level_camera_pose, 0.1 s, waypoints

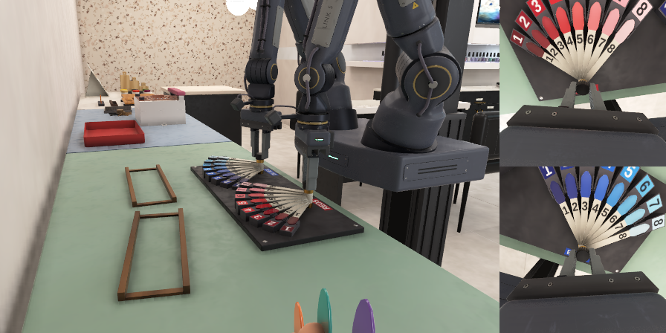R 32 260 1049, 0 100 0, -76 0 66, 24. L 132 261 799, 0 100 0, -12 0 99, 24. Base. Camera 330, 0 27 96, 100 -1 0
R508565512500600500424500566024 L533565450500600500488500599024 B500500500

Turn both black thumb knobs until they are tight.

R508565513500600500463500593000 L533565450500600500533500594000
